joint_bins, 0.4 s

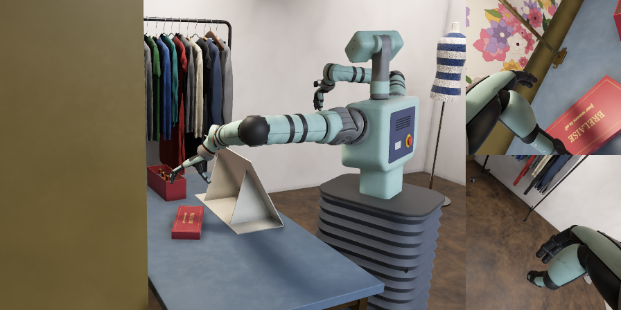R joints 82 92 -59 122 109 -114 125, 451 -349 352, 0 0 -100, 79 -61 0, 23, tips 12 22 104, 18 57 105, 3 58 105. L joints 54 86 -62 106 72 -79 109, 497 446 162, 0 0 -100, -76 -65 0, 81, tips 13 26 94, 18 -104 95, 3 -105 96. Torso joints 290. Base. Camera -612 1564 707, 61 -74 -27, -77 -64 3

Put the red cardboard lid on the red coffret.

128 128 128 128 128 128 128 72 128 128 128 128 128 128 128 128 128 107 103 121 107 90 149 135 255 128 128 128 128 128 128 128 128 128 128 128 128 128
